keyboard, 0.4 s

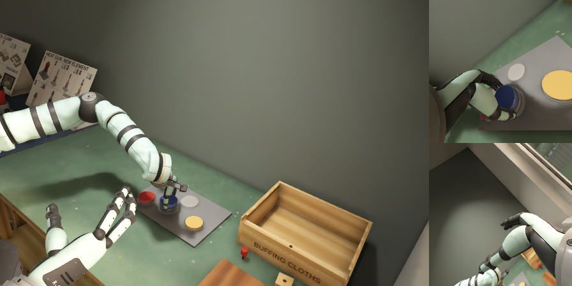R -140 286 342, -18 -15 97, 96 -25 14, 81, tips 13 -10 103, 18 89 104, 3 90 105. L -77 629 795, 0 100 0, -16 0 -99, 54, tips 12 -6 104, 17 -73 105, 4 -73 105. Base. Camera 693, 5 46 89, 99 -10 0

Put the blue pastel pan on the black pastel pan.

L> f17 q10 x15 thumb 2 -1 0
